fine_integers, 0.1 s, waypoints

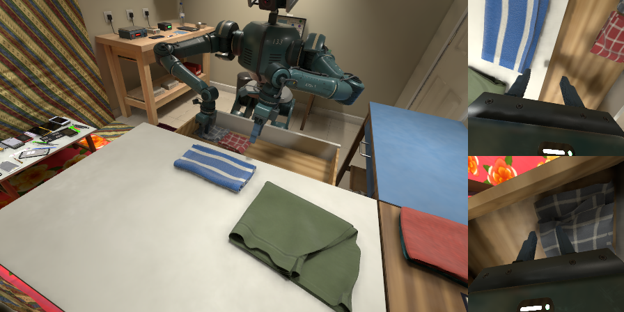R 370 -172 673, 4 -14 -99, -99 11 -5, 38. L 544 132 859, 13 -14 -98, -99 -3 -13, 59. Base. Camera 1177 286 1275, -74 -26 -62, -39 92 7
36999,-17199,67272,20415,-22901,1984,3829,54438,13175,85919,22293,-21835,3055,5929,0,0,0

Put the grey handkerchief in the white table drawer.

36936,-17191,66637,20428,-22898,1989,3829,54351,13089,85901,22292,-21836,3057,5929,40,62,-2
